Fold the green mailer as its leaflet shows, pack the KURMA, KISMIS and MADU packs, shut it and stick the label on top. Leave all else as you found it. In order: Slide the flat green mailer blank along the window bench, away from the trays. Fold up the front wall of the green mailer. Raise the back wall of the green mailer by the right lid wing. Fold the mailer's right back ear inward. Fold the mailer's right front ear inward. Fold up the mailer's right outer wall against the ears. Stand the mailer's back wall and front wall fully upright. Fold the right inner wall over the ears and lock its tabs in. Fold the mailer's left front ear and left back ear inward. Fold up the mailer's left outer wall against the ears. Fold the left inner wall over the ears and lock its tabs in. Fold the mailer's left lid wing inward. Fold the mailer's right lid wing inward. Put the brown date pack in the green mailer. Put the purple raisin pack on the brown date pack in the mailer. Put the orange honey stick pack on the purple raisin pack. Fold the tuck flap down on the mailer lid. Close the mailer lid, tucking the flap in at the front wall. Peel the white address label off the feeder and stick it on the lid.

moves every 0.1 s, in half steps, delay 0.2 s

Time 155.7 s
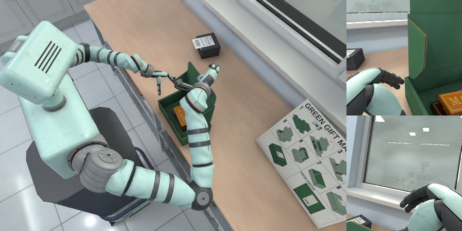C562 R524674390492564576579458544045t513511605i518568605m503569606e512685278 L484731411533574442415497447081t513510603i518410604m503410605e380706451

R497522496t500505500i500495500m500494500 L510510478
R498524498t500504500i500495500m500494500 L507510482
R496524499t500505500i500495500m500494500 L501506494
R496524499t500505500i500494500m500494500 L498506498
R496522499t500505500i500494500m500494500 L498506498
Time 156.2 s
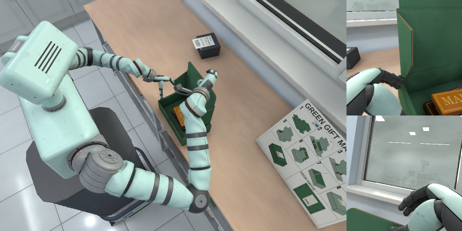C562 R523681389492564576579458544029t513518605i518560605m503559606e510690277 L487734406533574442415497447081t513510603i518410604m503410605e383710447

R495518497t500505500i500494500m500494500 L498506498m501501500
Rt500505500i500494500m500494500 L500506498t499500500
Rt500506500i500494500m500494500 L500506498i499501500
R500498500t500506500i500494500m500494500 Lt497499500
Rt500506500i500494500m500494500 Lt496499500
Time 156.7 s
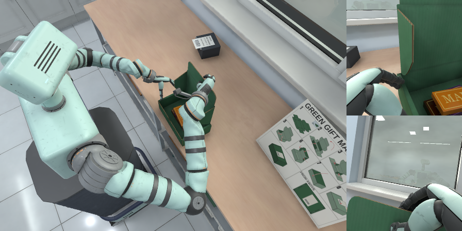C562 R523685389492564576579457544013t513525605i518551606m503551606e508693276 L486735406534574442415497447081t515511603i519410604m504411605e383710447

Rt500506500i500494500m500494500 Lt495499500
Rt500502499m500499499 Li498502501
Rt500509497i499494497m500498498 Lt494498500
R491500495505500493500t501516493i499489494m500497497
R475502486511500482500t502521491i499488493m500495497 Lt493498500
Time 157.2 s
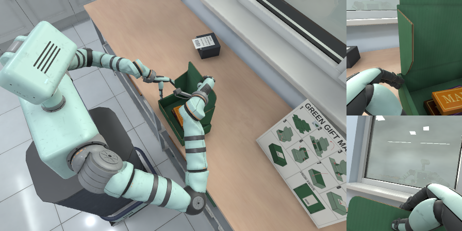C562 R523685389492564576579458544004t513529605i518546607m503544605e508693276 L486735406534574442415497447081t515511603i519410604m504411605e383711447

R464500480515500473500 Li497502500
R462500478517500469500t501517493i499486494 Lt492497500
R464502480517500471500
R466504482517500471500m501497499 L498506498t492497500
R469504483517500471500 Lt492496500i497503501
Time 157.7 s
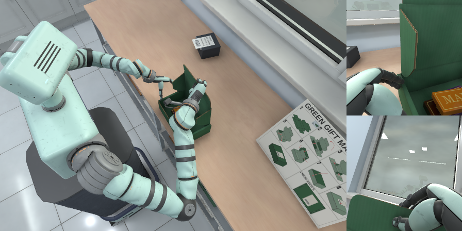C562 R516686385505555583568437538000t515532604i521545605m503541603e500704272 L487735406534574442415497447081t515512603i518410604m504411605e383711447

R476506488517498471500 Lm500499500
R480510491517498469500t496519492m500499500 Lt491496500
R484514493517500469500
R487520496517500471500 Lt491495500i497505501
R492526499517500469500 Li498506501m500500501
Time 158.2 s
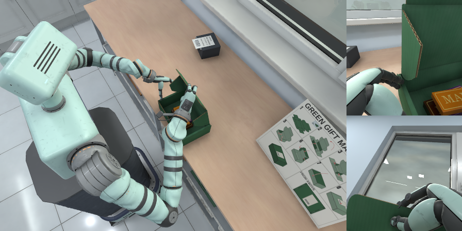C562 R509688381517538591547416526000t517531604i524545605m504540603e484718268 L487735406533574442415497447081t514511603i518410604m503410605e383710447

R496534503515500469500 Lt491495500i498507502
R503542508515500471500t496516494i492485493m500497498 Lt491494500i498508502
R510550508514500473500 Li498509503
R514558512510500478500i492485493m501493496e430526565 Lt491494500i499511503m500501500
R514546510507500484500e456514550 Lt490494499i499511502
